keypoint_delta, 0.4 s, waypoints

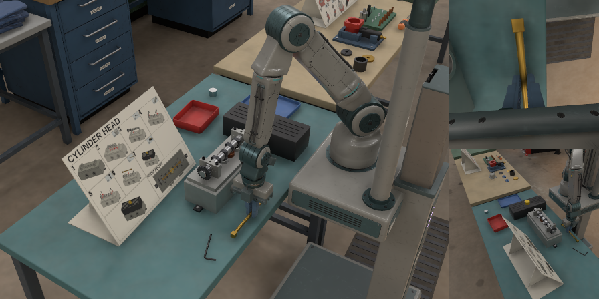R 81 1125 1139, 0 100 0, 84 0 -54, 9. Camera 1144, 0 61 79, 100 0 0

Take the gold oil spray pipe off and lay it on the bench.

R500500500485501509514500490
